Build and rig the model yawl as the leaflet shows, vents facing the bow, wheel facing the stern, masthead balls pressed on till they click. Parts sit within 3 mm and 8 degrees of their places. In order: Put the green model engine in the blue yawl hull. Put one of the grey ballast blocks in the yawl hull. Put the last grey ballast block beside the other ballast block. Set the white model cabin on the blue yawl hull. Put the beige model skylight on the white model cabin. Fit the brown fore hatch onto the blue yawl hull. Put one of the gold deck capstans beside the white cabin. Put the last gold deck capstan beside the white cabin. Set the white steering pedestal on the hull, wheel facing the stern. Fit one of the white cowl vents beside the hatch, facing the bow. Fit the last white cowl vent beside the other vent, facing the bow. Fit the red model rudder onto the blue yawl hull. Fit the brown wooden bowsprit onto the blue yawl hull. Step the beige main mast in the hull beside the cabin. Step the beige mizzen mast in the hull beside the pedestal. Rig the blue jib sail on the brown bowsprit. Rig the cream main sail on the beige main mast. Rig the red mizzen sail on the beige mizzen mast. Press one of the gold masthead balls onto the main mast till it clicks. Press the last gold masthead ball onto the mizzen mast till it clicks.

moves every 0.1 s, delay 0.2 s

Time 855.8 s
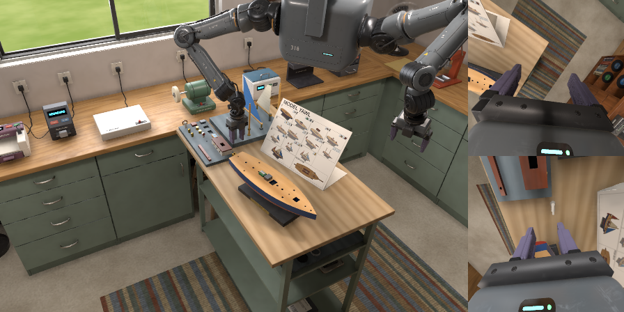C536 R497769644499600500584500554044e444650674 L647693531520594529577503436094e677577546

R475511548500503500500
R475511547500502500500
R474511547500502500500
R474511548500502500500
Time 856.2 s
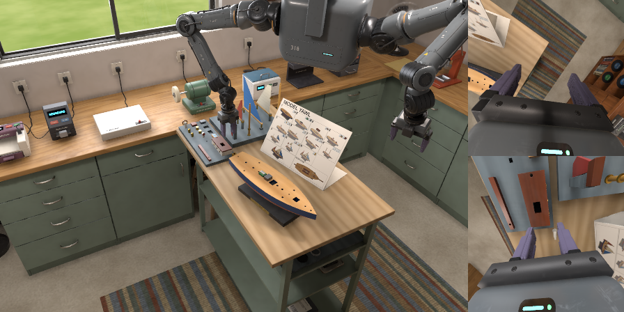C536 R488774663500600500586500551044e445642687 L647693531520594529577503436094e677577546

R474511547499502500500
R473510547500502500500
R473510547500503500500
R473510546e504506506
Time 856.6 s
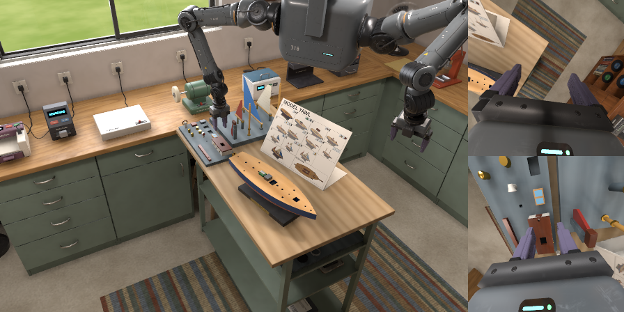C536 R475779686500600500588500548044e447639693 L647693531520594528577503436094e677577546

R474509547
R473508547
R472509545
R474509543
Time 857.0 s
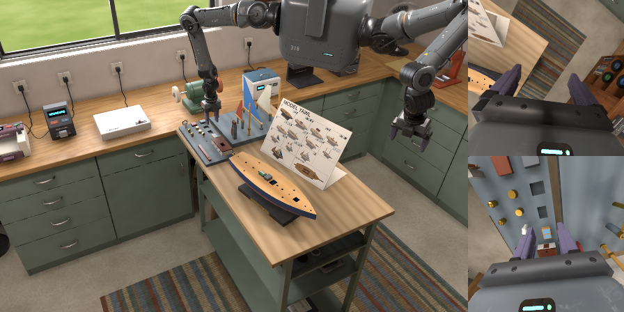C536 R465783705500600499589500546044e448641695 L647693531520594528577503436094e677577546

R477508538
R484506528
R491505517
R495503507
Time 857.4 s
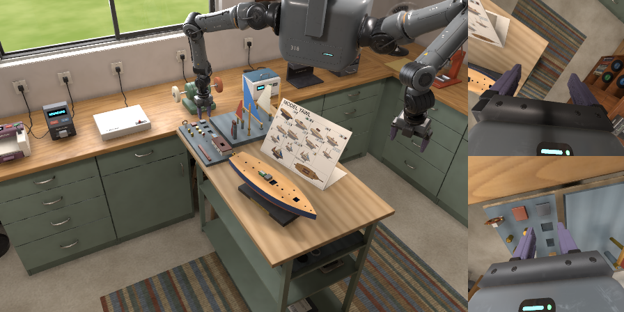C536 R452787726500600499589500546044e451649695 L647693531520594528577503436094e677577546

hold
hold
hold
R500505500
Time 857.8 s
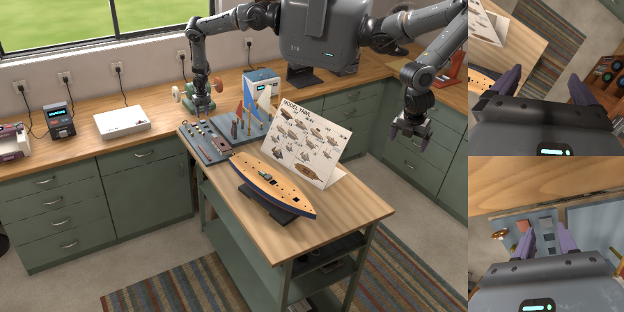C536 R450789731500600499589500546044e453652696 L647693531520594528577503436094e677577546

R500512501
R501520500
R500524500
R500520500
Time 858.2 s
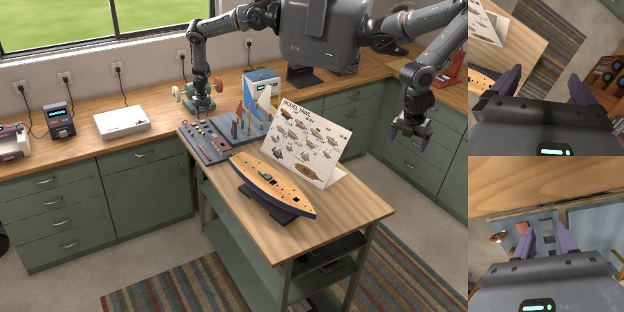C536 R450791731500600500589500546044e454655696 L647693531520594528577503436094e677577546

R500512500
R499505500
hold
R500500500
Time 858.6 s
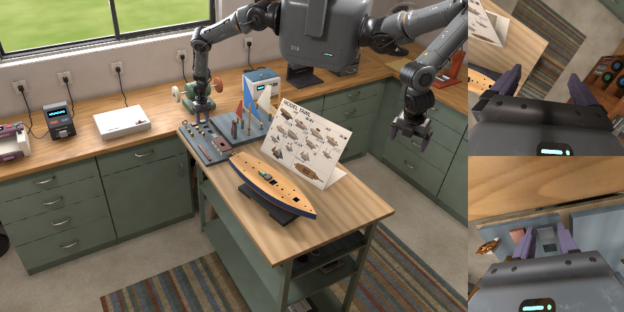C536 R450800731500600499589500546044e458664695 L647693531520594528577503436094e677577546

R500500500500500500460
R500500500500500500460
R500500500500500500460
R500500500500500500460
R500500500500500500470
hold
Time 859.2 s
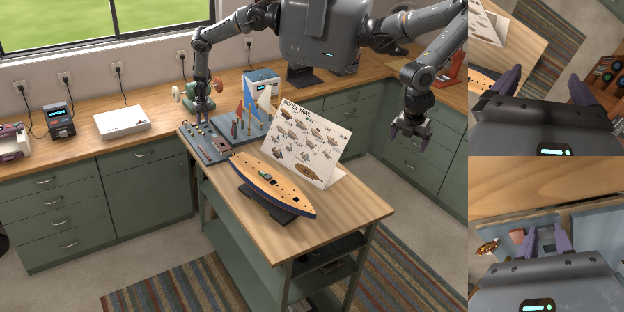C536 R450800731500600500589500546030e459664695 L647693531520594528577503436094e677577546

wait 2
R500494500
R500487500
R499477500
R501471497
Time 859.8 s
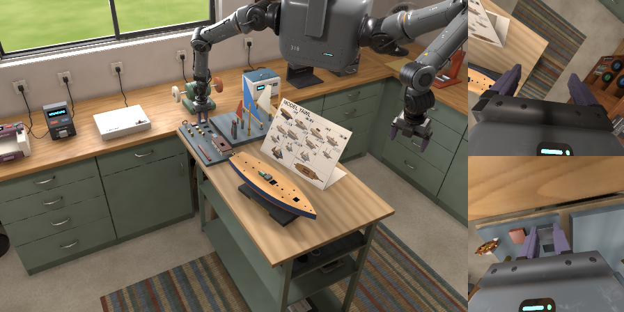C536 R450799731500600500589500546029e458663695 L647693531520594528577503436094e677577546

R509475482500499500500
R520485465
R525492455500499500500
R525492454500498500500
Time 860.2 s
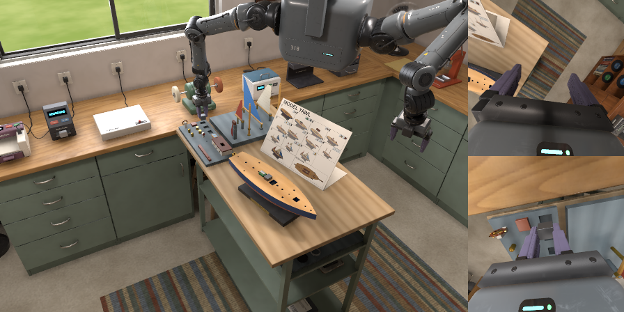C536 R451788728500600500589501546029e452650696 L647693531520594529577503436094e677577546

R525492454500498499500
R525492454500498499500
R525491454
R525490454499498500500
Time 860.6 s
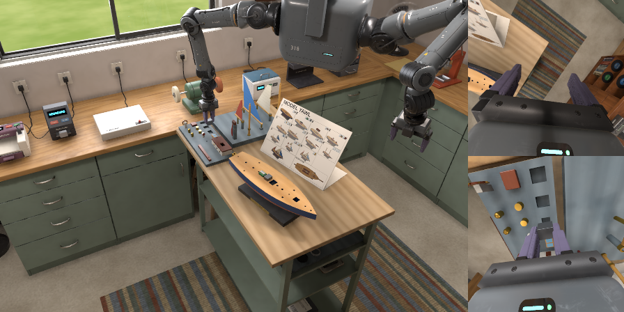C536 R462785708500600500587500548029e449642695 L647693531520594529577503436094e677577546

R525490455
R525489455500499500500
R525488455500498500500
R525488455
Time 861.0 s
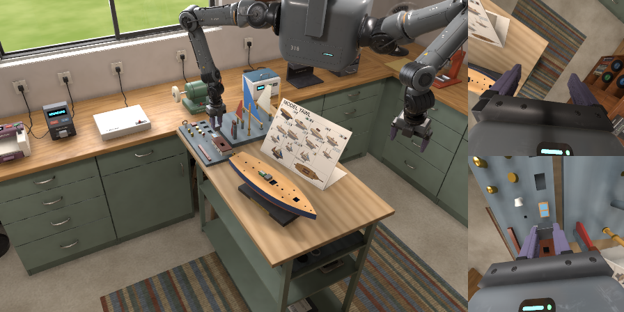C536 R473781687500600499586501551029e448639694 L647693531520594528577503436094e677577546

R525487455500499500500
R524486455500498500500
R524486455500498499500
R525485455500498499500e496515480
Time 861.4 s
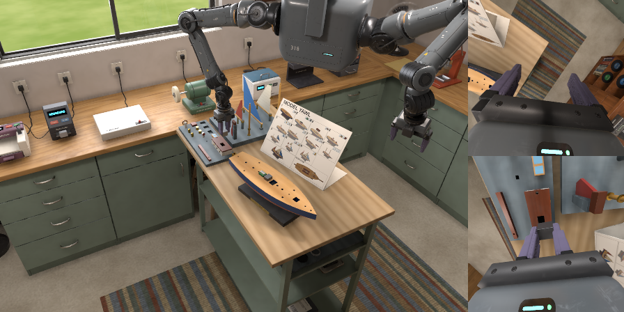C536 R484775667499600500585501553029e447641691 L647693531520594528577503436094e677577546

R525485455500498500500e497520473
R524486456
R525486456500498500500
R525486455
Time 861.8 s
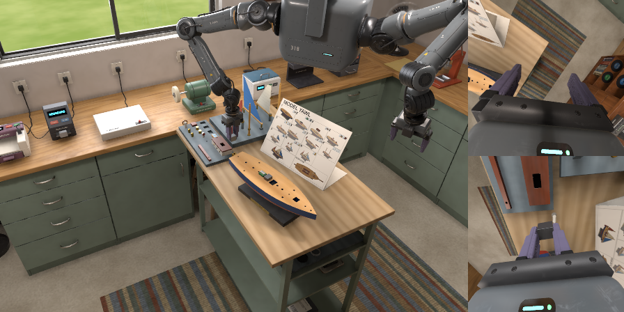C536 R495769647500600499583500556029e445648683 L647693531520594528577503436094e677577546

R525486455500498500500
R525487455501498500500
R525490455501498500500e513525442
R526492455500498500500e517520441
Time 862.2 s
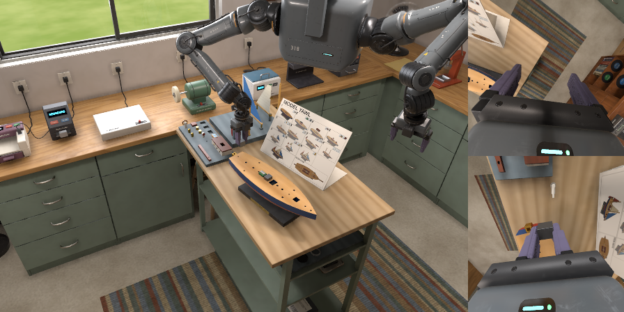C536 R506762627500600499582501558029e446660666 L647693531520594528577503436094e677577546

R527494455500497500500e519513439
R527496454500497500500e521502434
R527499454501497500500e522491432
R526502454501497500500e525490440
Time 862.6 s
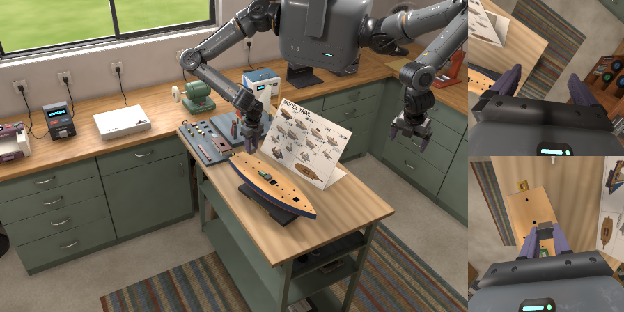C536 R517759607500600499579500561029e453669640 L647693531520594528577503436094e677577546

R526505455e529498454
R526508457e530505465
R524511460499500500500e530507472
R521512464
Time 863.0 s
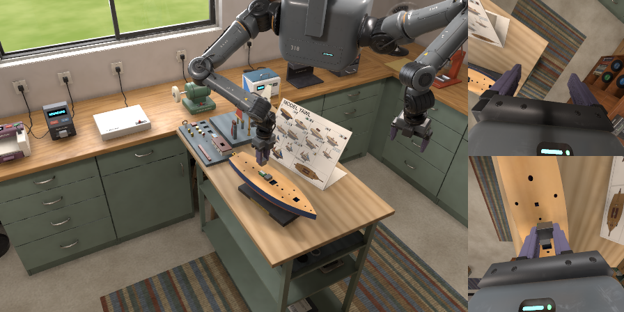C536 R527759589500600500577500564029e464667614 L647693531520594528577503436094e677577545

R515510475
R508507486
R503504495
hold
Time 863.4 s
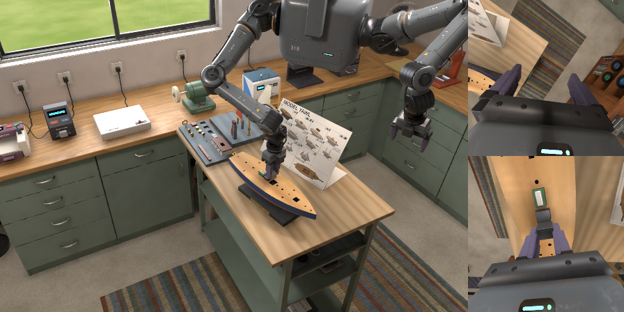C536 R537765571500600500577500564029e476669603 L647693531520594528577503436094e677577546

hold
R499499500
hold
hold
hold
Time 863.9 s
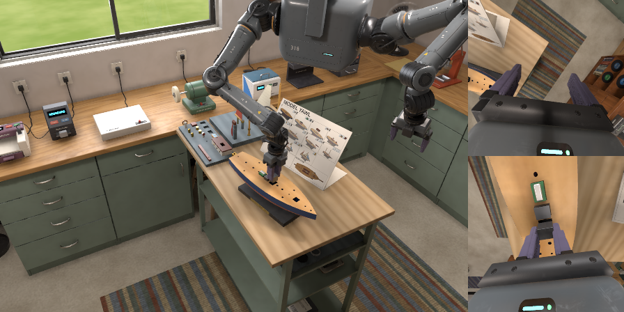C536 R538766570500600500577500564029e478670603 L647693531520594528577503436094e677577546

R500504500
R499508500
R500510500
R500508500
R500504500
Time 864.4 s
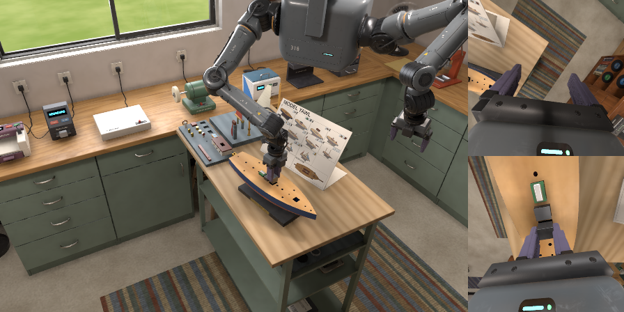C536 R538768570500600500577500564029e478671603 L647693531520594528577503436094e677577546

hold
hold
R500502500
R500504500
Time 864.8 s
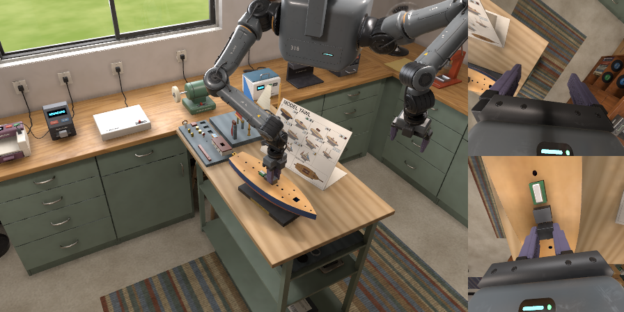C536 R538770570500600500577500564029e478672603 L647693531520594528577503436094e677577546

R500504500
R500504500500500500515
R500503500
hold
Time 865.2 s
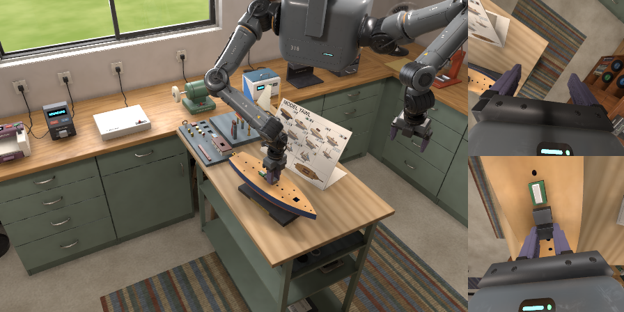C536 R538771570500600500577500564029e479672604 L647693531520594528577503436094e677577546

hold
hold
hold
R500499500
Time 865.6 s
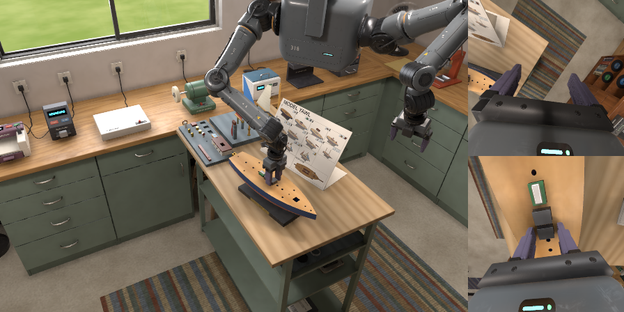C536 R538772570500600500577500564044e479673604 L647693531520594528577503436094e677577546

R500494500
R499488501
R495484506
R490483515500500500530
R483487527500501500500
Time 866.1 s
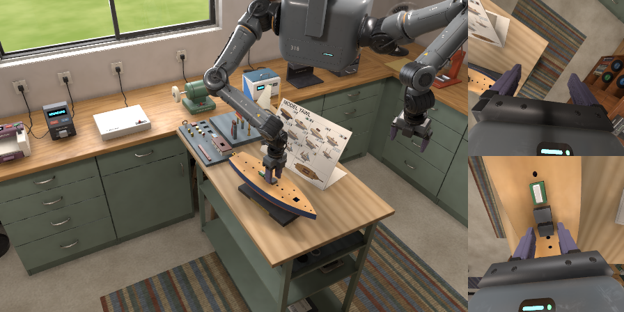C536 R538768570500600499577500564044e478672604 L647693531520594528577503436094e677577546

R476493538500503500500e469493525
R472496544501503500500
R472497543500503500500
R473498543500503500500
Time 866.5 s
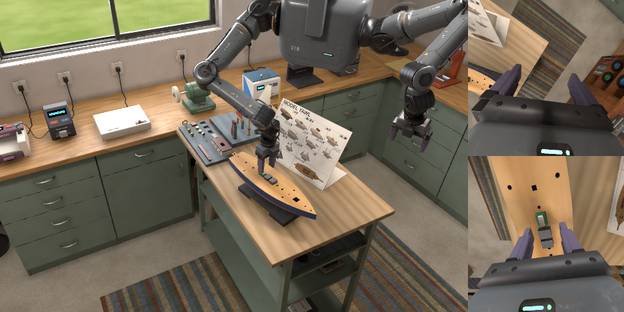C536 R529764584500600499579501562060e468669611 L647693531520594529577503436094e677577546

R472499544
R471501544501502500500
R471502544500503500500e476485548
R472504543500503500500
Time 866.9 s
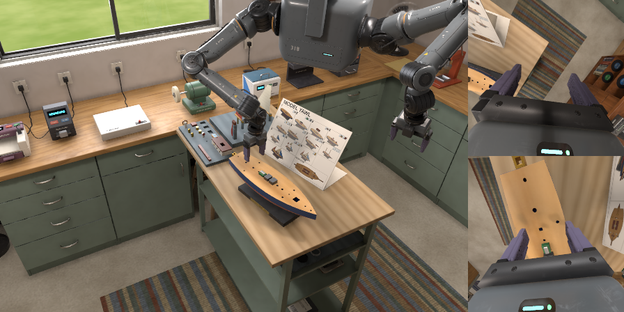C536 R518763601500600499581501559074e455666629 L647693531520594529577503436094e677577546

R472506543500503500500
R473509543500504499500
R474512543500504500500
R475516541500504500500
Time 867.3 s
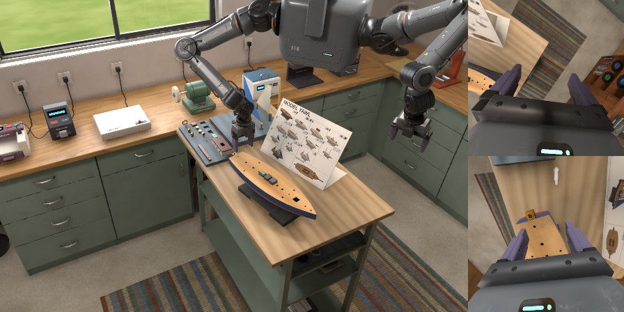C536 R506764620500600500583501555074e446659651 L647693531520594529577503436094e677577546

R475519541500504500500
R476519542500504500500
R477520542499504500500e502489525
R478521541499503500500
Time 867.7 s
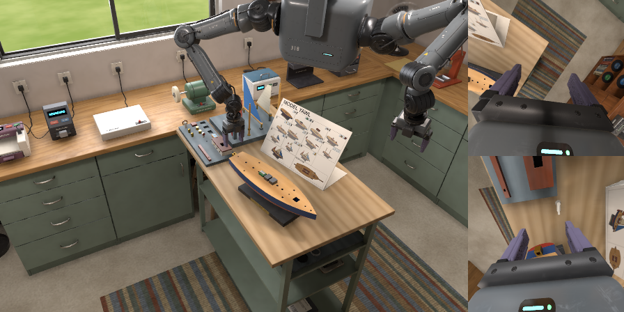C536 R495771639500600500587500550074e444652672 L647693531520594529577503436094e677577546

R478520540
R480519538
R482517533
R488512523
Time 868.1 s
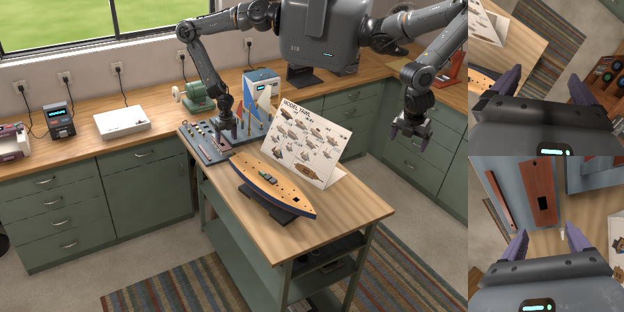C536 R484781660500600500589500546074e445648681 L647693531520594529577503436094e677577546

R493508514
R497504506
hold
R500500499
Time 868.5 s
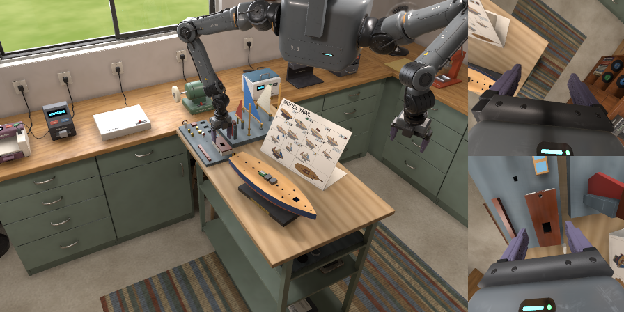C536 R479786669500600500589500546074e446648684 L647693531520594528577503436094e677577546

hold
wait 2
R500504500
R500510500
R501516499
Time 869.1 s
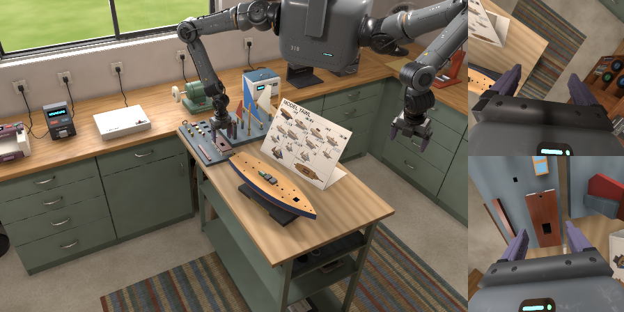C536 R479787669500600500589501546074e446648684 L647693531520594528577503436094e677577546

R500520500
R500517500
R500511500
hold
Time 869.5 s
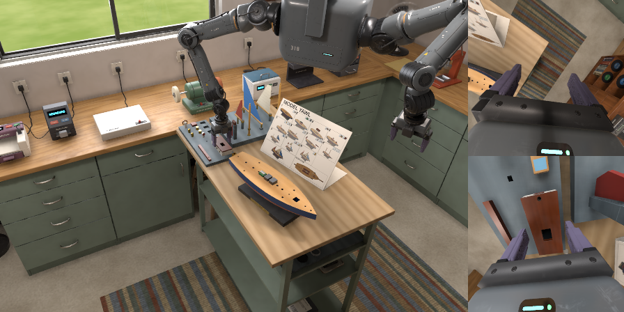C536 R479794669500600499589501546074e447654680 L647693531520594528577503436094e677577546

R500501500
R500500500500500500460
R500500500500500500460
R500500500500500500460
R500500500500500500460
